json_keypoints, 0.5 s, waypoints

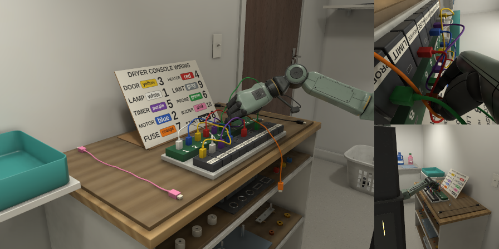R 302 -591 934, -3 -74 -67, 99 -11 8, 2, tips 17 41 148, 21 71 150, 8 54 76, -13 51 67. Base. Camera 1201 -50 1267, -73 -60 -32, -64 77 0
{"arm": {"points": [304.9, -502.3, 1014.6, 291.0, -589.8, 932.9, 312.7, -592.3, 934.8], "thumb": [16.8, 41.4, 148.2], "index": [21.2, 71.2, 150.4], "middle": [8.0, 53.7, 76.3], "ring": [-13.3, 51.3, 67.1]}, "base": [0.0, 0.0, 0.000]}

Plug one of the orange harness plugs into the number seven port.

{"arm": {"points": [303.5, -503.2, 1007.7, 290.7, -590.0, 925.3, 310.5, -592.3, 927.0], "thumb": [23.8, 74.5, 134.5], "index": [28.0, 37.5, 134.8], "middle": [7.9, 53.7, 76.2], "ring": [-13.3, 50.9, 67.4]}, "base": [0.0, 0.0, -0.001]}
